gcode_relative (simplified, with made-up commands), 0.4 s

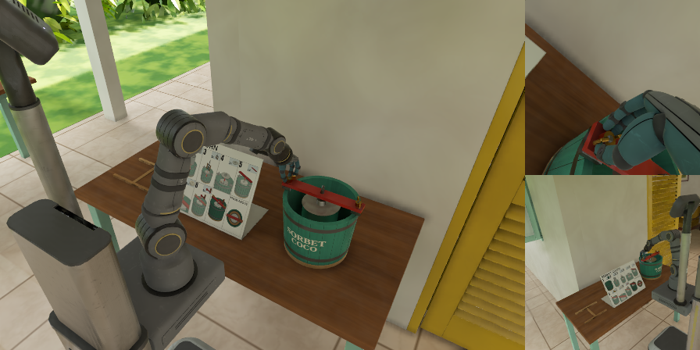R 519 -110 968, -1 0 -100, 99 -17 -1, 19, tips 12 24 103, 18 55 104, 4 57 105. Base. Camera -374 -559 1700, 69 42 -59, 53 -85 1

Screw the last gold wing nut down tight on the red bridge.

G91 G1 X2.7 Y-0.6 Z-0.2 A0.0 B-0.3 C-24.0 S17.6
M100 (thumb) -0.3 -4.0 0.8
M100 (index) 0.3 2.0 1.5
